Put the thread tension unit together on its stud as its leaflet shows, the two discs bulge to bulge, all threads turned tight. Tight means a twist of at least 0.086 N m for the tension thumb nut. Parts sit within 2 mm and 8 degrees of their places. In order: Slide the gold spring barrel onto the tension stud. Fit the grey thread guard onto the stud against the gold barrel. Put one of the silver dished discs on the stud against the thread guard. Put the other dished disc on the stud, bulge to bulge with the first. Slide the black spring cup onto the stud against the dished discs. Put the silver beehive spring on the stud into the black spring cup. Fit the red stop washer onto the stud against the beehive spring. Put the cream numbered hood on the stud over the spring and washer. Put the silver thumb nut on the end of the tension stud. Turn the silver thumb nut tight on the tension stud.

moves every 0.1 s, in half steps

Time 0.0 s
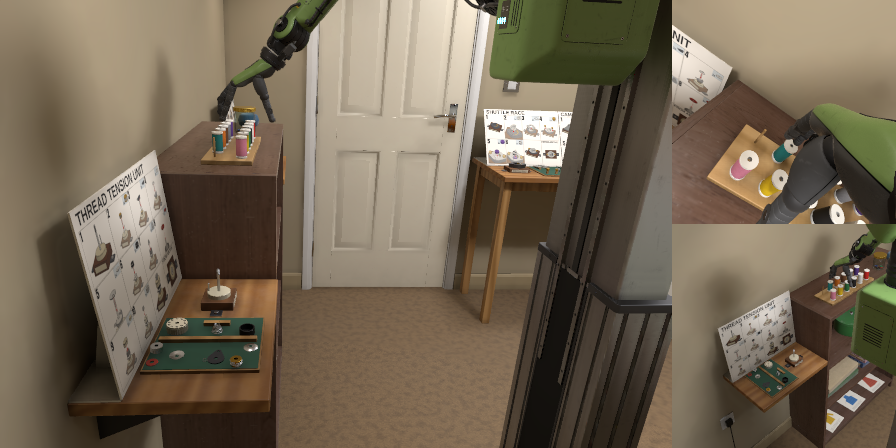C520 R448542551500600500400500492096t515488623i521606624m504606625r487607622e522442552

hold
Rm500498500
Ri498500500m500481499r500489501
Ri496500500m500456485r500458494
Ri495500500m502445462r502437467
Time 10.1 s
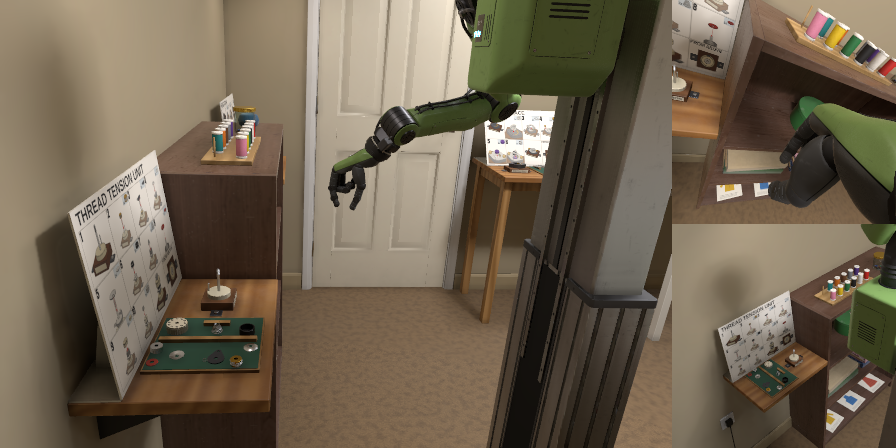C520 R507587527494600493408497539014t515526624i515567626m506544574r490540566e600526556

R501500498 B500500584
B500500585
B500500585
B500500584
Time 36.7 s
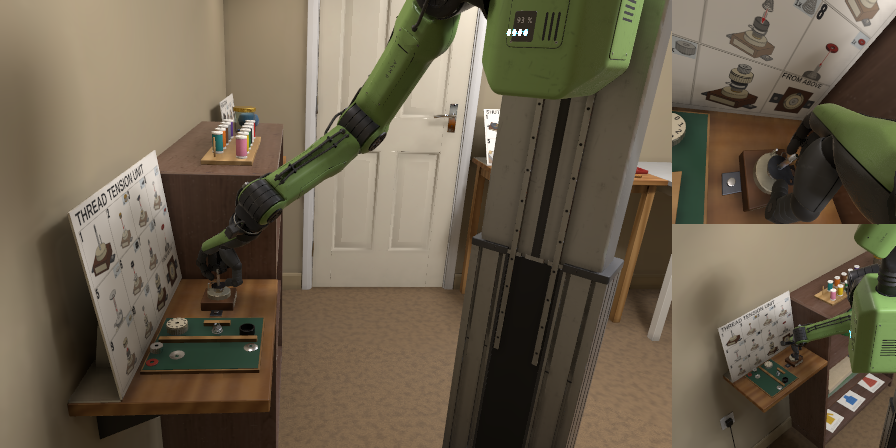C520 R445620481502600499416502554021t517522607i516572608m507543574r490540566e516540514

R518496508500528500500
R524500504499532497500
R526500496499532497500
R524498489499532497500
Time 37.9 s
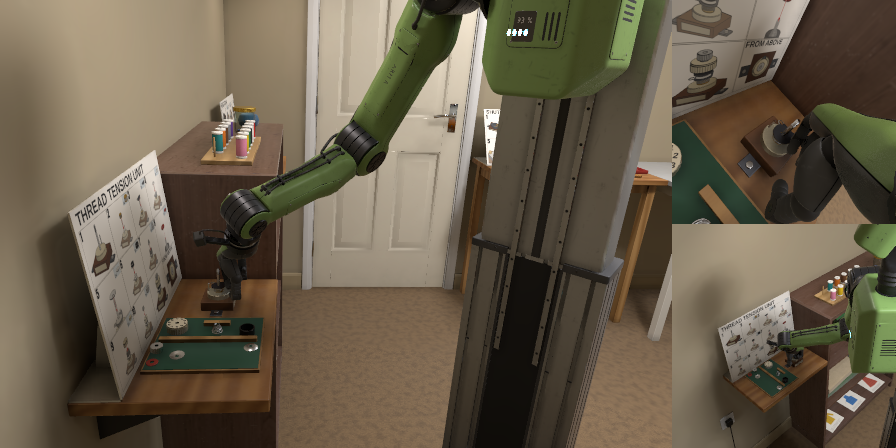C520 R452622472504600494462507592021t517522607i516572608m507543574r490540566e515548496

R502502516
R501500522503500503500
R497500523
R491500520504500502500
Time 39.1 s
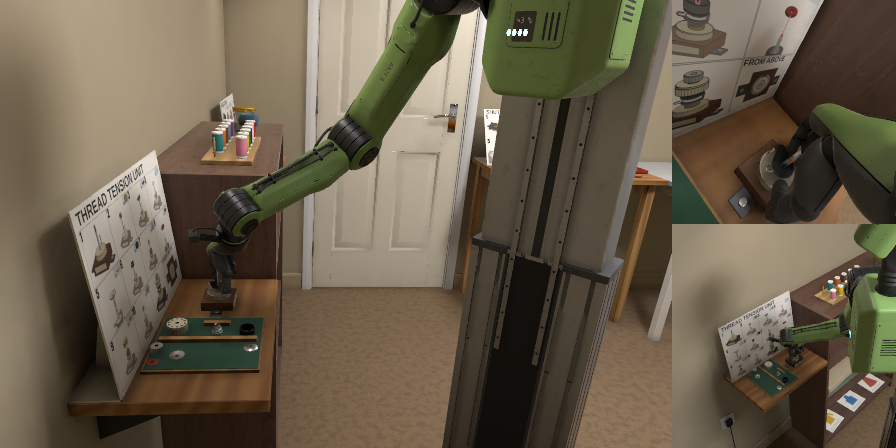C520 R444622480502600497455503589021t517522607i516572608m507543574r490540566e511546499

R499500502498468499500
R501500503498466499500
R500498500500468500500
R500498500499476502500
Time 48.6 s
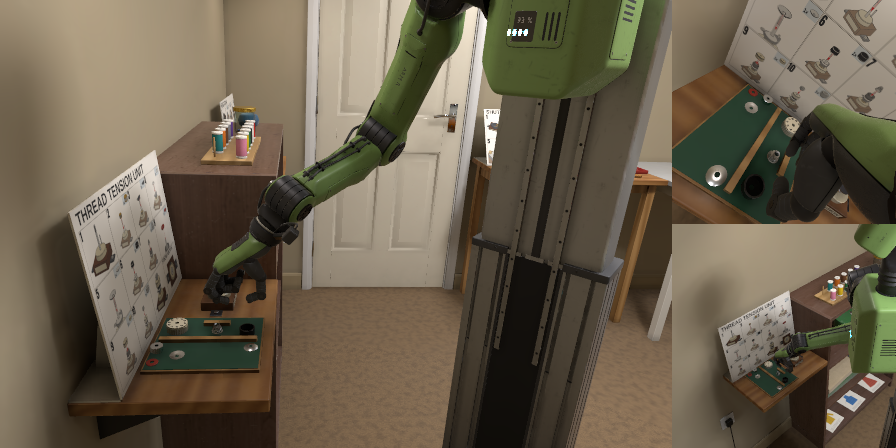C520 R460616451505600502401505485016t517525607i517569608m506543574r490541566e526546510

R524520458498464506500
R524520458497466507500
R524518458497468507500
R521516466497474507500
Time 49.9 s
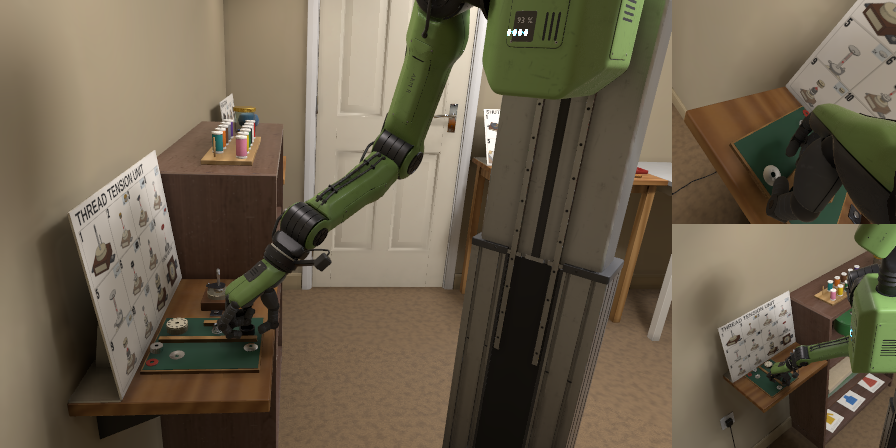C520 R466625438497600500412497452016t517525607i517569608m506543574r490541566e534551503

R501528498498500499500
R500524500
R499520502500500500500
hold
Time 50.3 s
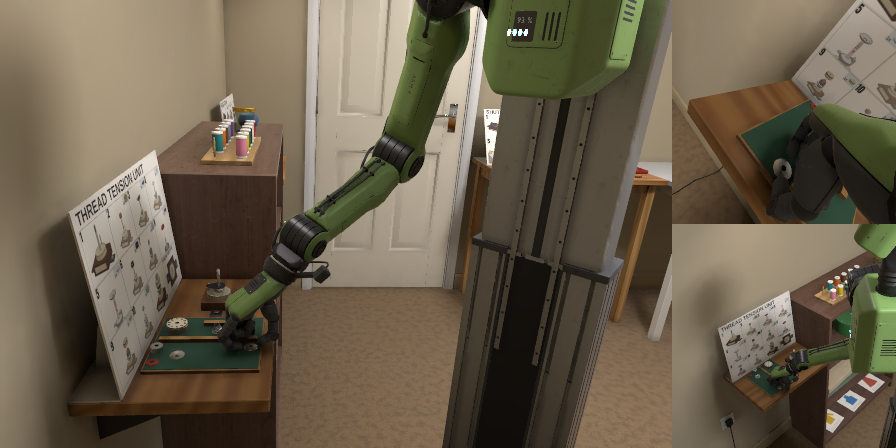C520 R467630438498600499412498452016t517525606i517569608m506543574r490541566e535552500

R500504500
hold
hold
Rt501505500i501495500
hold
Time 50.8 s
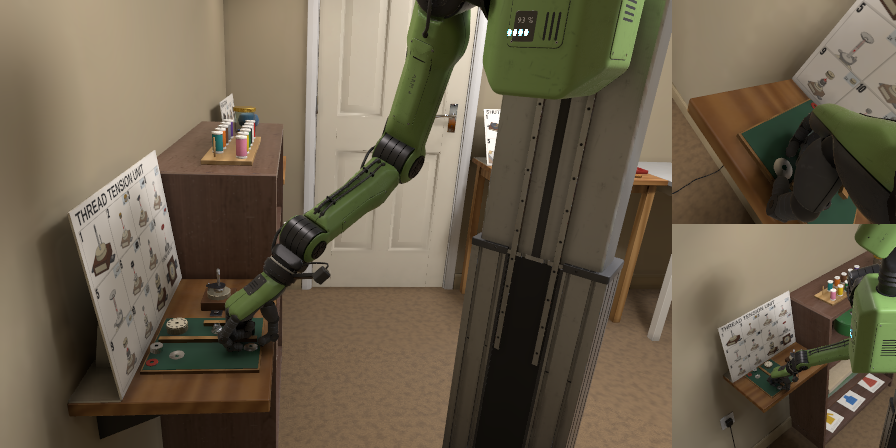C520 R467630438498600499412498452014t517526606i517567608m506543574r490541566e535552500

hold
Ri500495500
Ri500495500
Rt500503500i500495500
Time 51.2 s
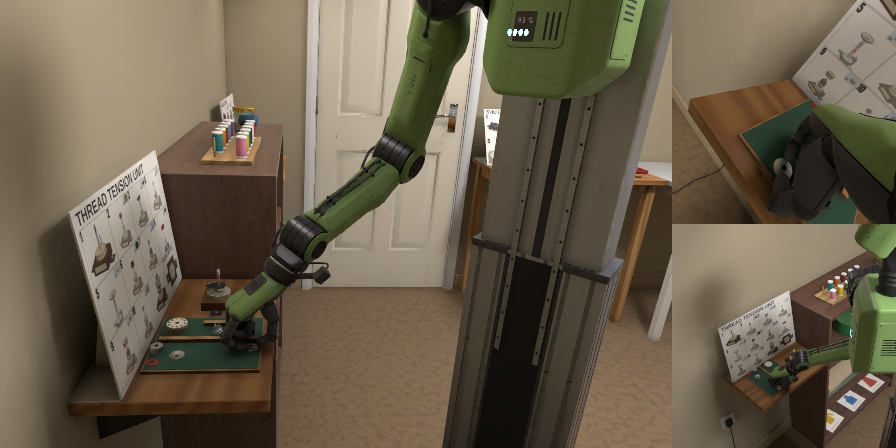C520 R467630438498600499412498452010t517528606i518563608m506543574r490541566e535552500

Rt500500499i500499499
Rt500503498i500497498m500500498r500500498
Rt500505497i501495497m500500497r500500497
Rm500500497
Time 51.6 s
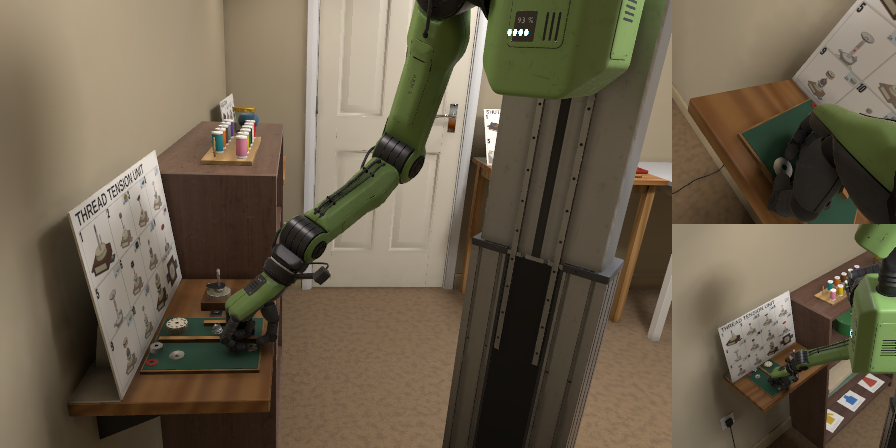C520 R467630438498600499412498452010t517529606i518563607m506544572r490541564e535552500

Rt500504498m500500497r500500497
Rm500500497r500500497
R500500500m500500497
R500492500m500500497r500500497
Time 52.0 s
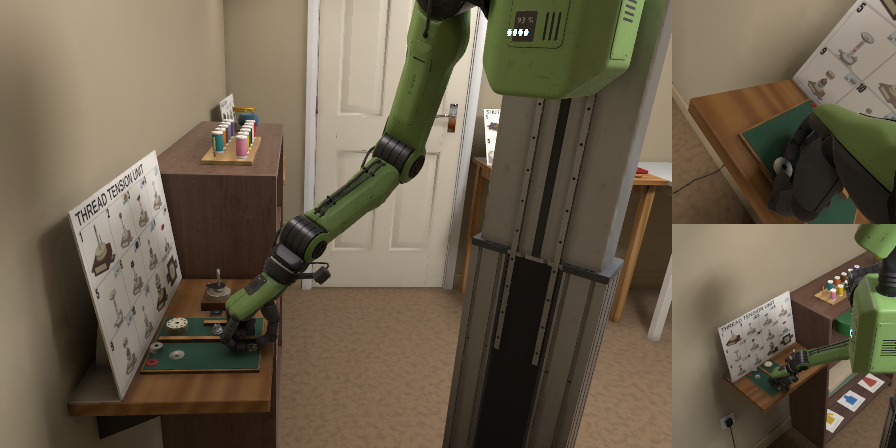C520 R467630438498600499412498452009t517529606i518564608m506544568r490541561e535552500

R499484502
R499480502t500502499i501495498m500500497r500501497
R500478500t500500499i500497499m500501498
R501476498m500501499r500501499
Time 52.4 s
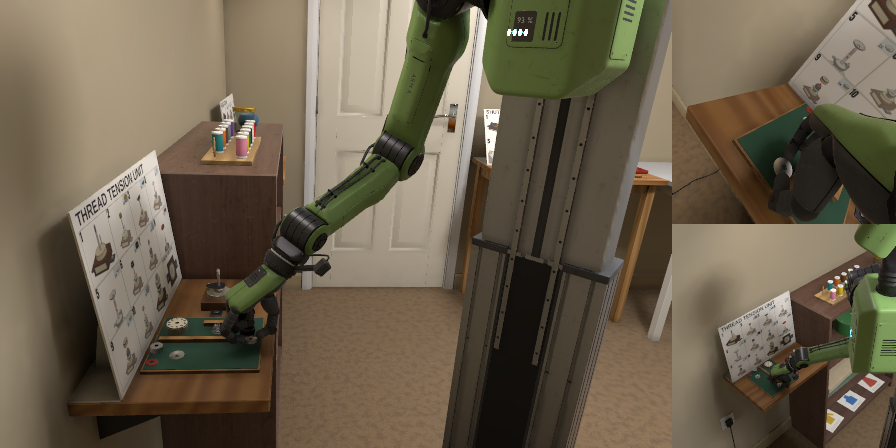C520 R467626438497600499412497452010t517529606i518563608m506544565r490542557e535551502

R500482500m500500501r500501501
R500492500500500500500
Rt500502499i500496499r500500501
hold
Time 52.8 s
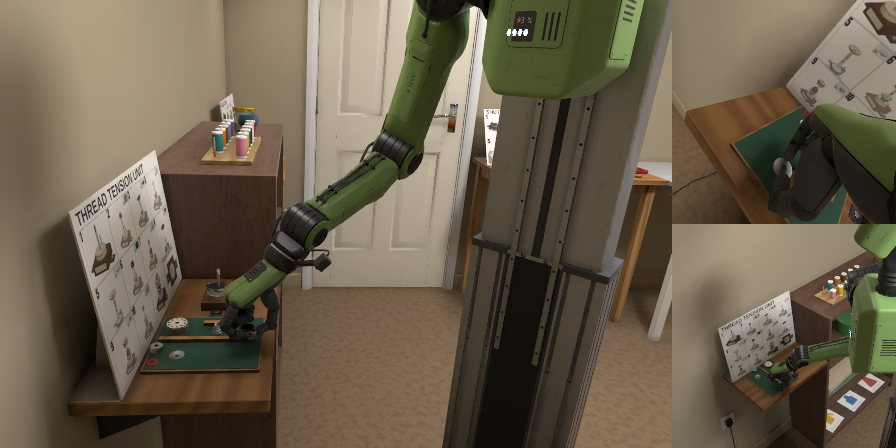C520 R467624438497600500412497453010t517529606i518563608m506544566r490542559e534551503

hold
R491490516501508498500
R479478534502518496500
R470466550502526496500
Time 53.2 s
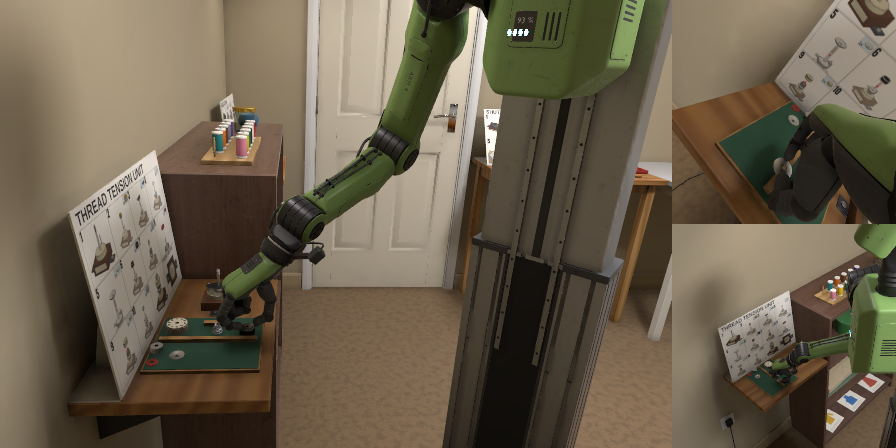C520 R464621443499600500408499460009t517529606i518563608m506544566r490542559e532549506

R466460559502532496500
R464460563501534498500
R465460561503534499500i501495498m500500501r500500501
R466462559504534500500i501496498
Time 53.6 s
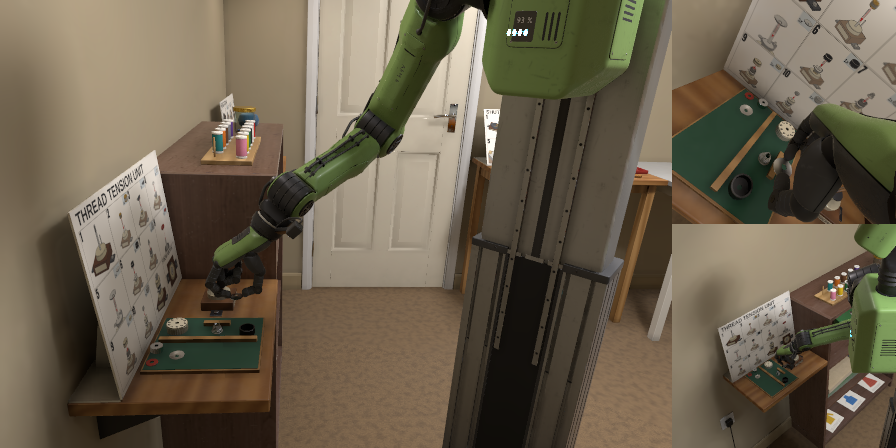C520 R457612456501600502401501484009t517529606i518563608m506544566r490542559e525542515

R467468558504536502500t500502499i501495498
R470476555502536501500i501495497m500500499r500500499
R473484549502534501500i501496498
R474490546501534503500
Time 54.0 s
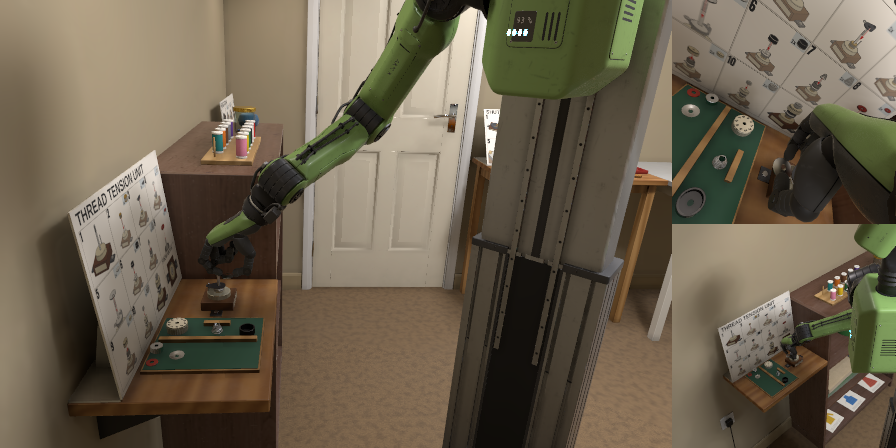C520 R451608467500600503401500510009t517529607i518563608m506544566r490542559e519536520

R476494542501536503500m500500501
R476496540501536503500r500500501
R477498538500534504500
R479500539500532504500
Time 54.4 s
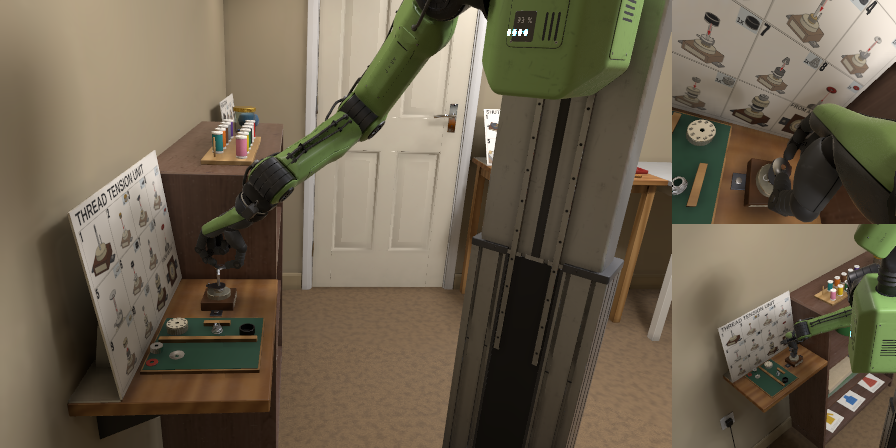C520 R446608476499600503406498535009t517529607i518563608m506544567r490542559e515535520

R483502536498532504500
R487510525499524502500
R492516514498512499500
R498512506
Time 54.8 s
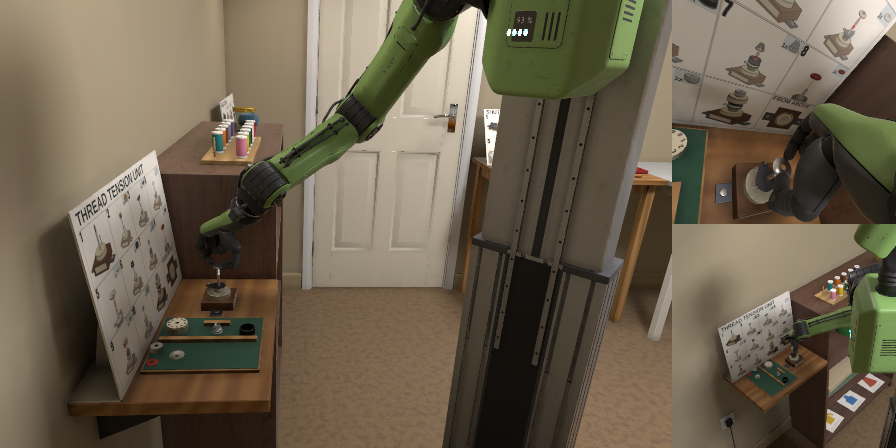C520 R444610481498600502413497549009t517529607i518563608m506544567r490542559e514535519

R499504502500502500500
hold
hold
R500504500
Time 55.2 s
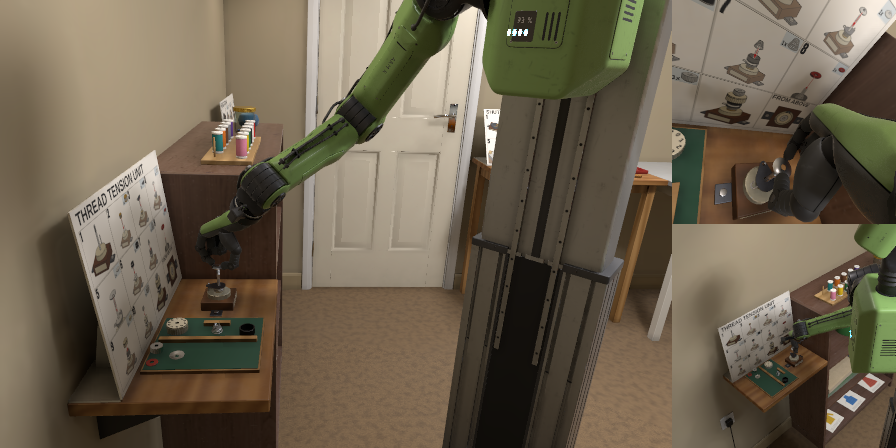C520 R444611481498600502413497549009t517529607i518563608m506544567r490542559e514536518

R499508502
R499510502500500500500
R500512500498500499500
R500512500
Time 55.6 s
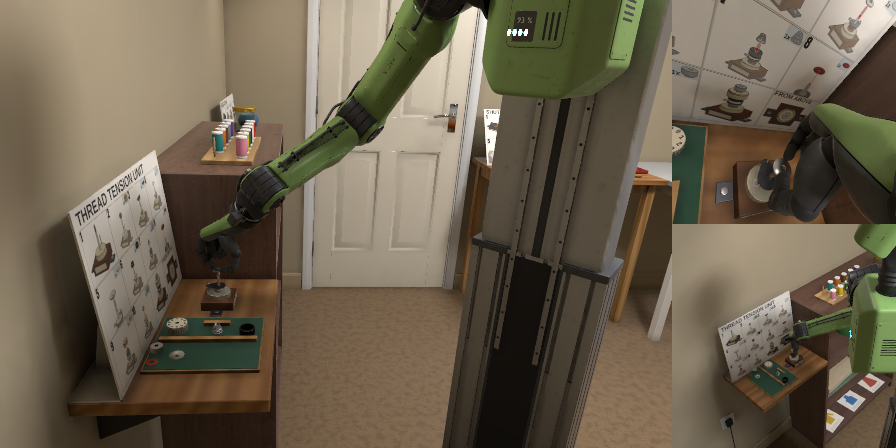C520 R444613481499600501413498549008t517530607i518562608m506544567r490542559e515536518

R500510500t500502499i500496499
R500506500501500498500
hold
hold
hold
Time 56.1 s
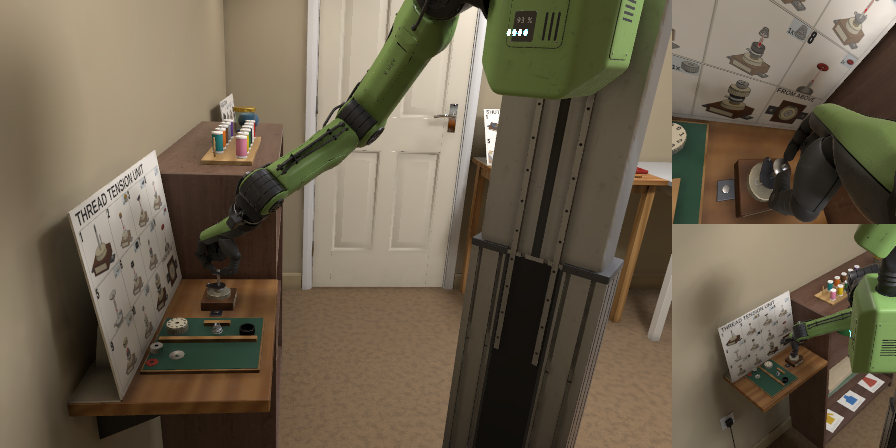C520 R444614481500600501413499549008t517530607i518562608m506544567r490542559e515537517

R500516500498500499500
R500532500497500497500
R500534500497500497500
R500524500499500497500
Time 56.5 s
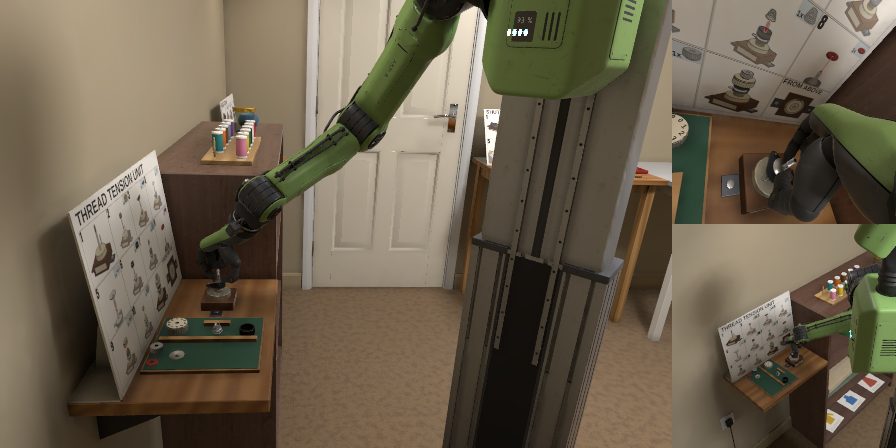C520 R444618481501600500413501549008t518530607i518562608m506544567r490542559e516539514

R500514500
hold
hold
Ri501497498
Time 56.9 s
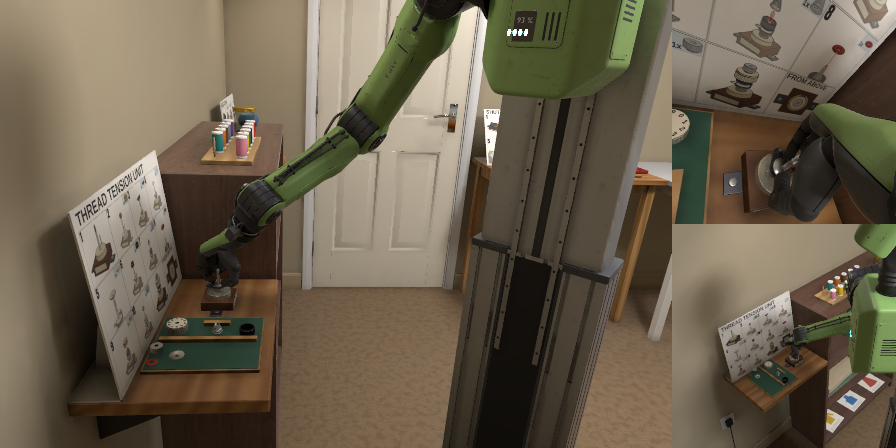C520 R444621481502600499413502549008t518530607i518562608m506544567r490542559e516540513

Rt500501500i500499500
Rt500499500i500501500
Rt500497500i500502500
R502500501500500500500t500496500i500504500
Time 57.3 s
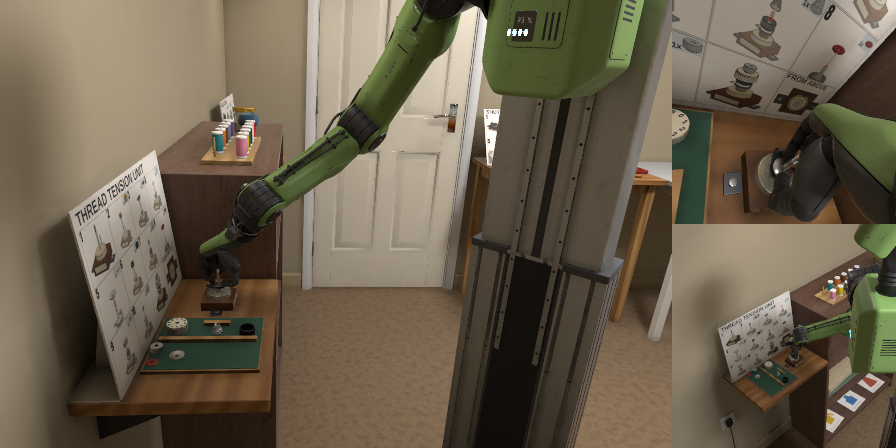C520 R444621481502600499413502549009t518529607i518563608m506544567r490542559e516540513

Rt499495501i499505500
Rt499497500i499505500m500500503r500499503
Rm500500505r500499505
Rt500500499m500500506r500499505
